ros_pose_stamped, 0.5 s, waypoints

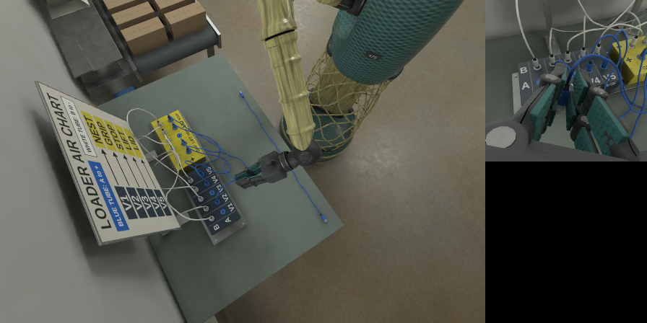R 900 -234 1007, 55 -60 -57, -82 -51 -25, 12. Base. Camera 1116 -165 1809, -32 -12 -94, -45 89 4
pose: {position: {x: 0.9003, y: -0.2340, z: 1.0069}, orientation: {x: 0.747, y: -0.478, z: 0.446, w: 0.118}}
gripper: {position: 0.0119}
base: {forward: 0.0000, left: 0.0000, turn_left: 0.000}

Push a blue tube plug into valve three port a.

pose: {position: {x: 0.9597, y: -0.3308, z: 1.0159}, orientation: {x: 0.702, y: -0.267, z: 0.634, w: 0.186}}
gripper: {position: 0.0000}
